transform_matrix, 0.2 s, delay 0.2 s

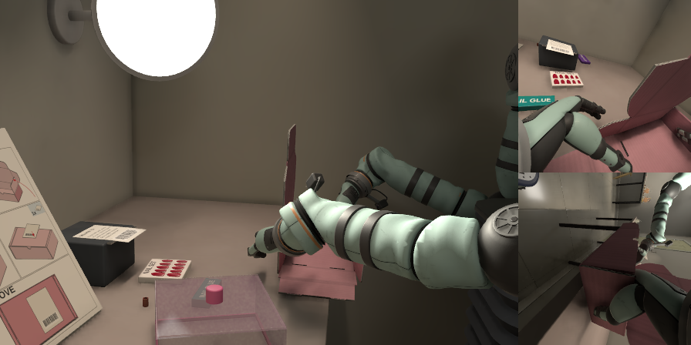R 469 -239 804, 73 -5 -68, 7 100 0, 5, tips 10 31 104, 18 48 104, 4 49 104. L 515 24 838, -24 -86 -45, -96 13 26, 80, tips 12 7 104, 18 -86 105, 3 -85 105. Base. Camera 424 884 1120, 16 -97 -17, -99 -17 3
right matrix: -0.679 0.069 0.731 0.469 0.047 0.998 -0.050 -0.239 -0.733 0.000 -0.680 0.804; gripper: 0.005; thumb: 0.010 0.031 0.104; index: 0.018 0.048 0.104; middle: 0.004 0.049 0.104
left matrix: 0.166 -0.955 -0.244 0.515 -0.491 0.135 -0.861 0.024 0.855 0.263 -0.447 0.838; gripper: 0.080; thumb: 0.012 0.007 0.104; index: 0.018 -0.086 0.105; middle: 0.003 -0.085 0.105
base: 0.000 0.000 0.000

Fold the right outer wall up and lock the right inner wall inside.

right matrix: -0.682 0.005 0.731 0.469 0.003 1.000 -0.004 -0.238 -0.731 -0.001 -0.682 0.806; gripper: 0.008; thumb: 0.010 0.029 0.104; index: 0.018 0.049 0.104; middle: 0.004 0.050 0.104
left matrix: 0.166 -0.955 -0.244 0.515 -0.491 0.135 -0.860 0.024 0.855 0.263 -0.447 0.838; index: 0.018 -0.085 0.105
